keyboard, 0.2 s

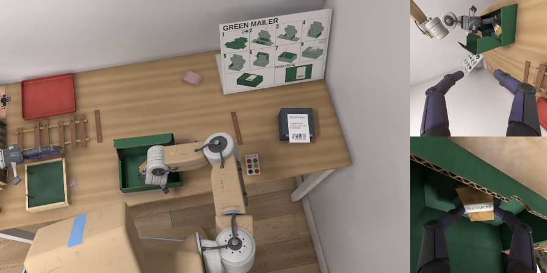R -198 1410 389, -20 93 32, -85 0 -53, 54, tips 0 -34 146, 0 37 146. L -476 1187 390, 90 33 27, -38 92 13, 57, tips 0 37 146, 0 -36 147. Base. Camera 1438, 0 94 35, 100 0 0

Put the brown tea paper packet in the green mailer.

R> z19 thumb 0 -12 -1 index 0 9 0
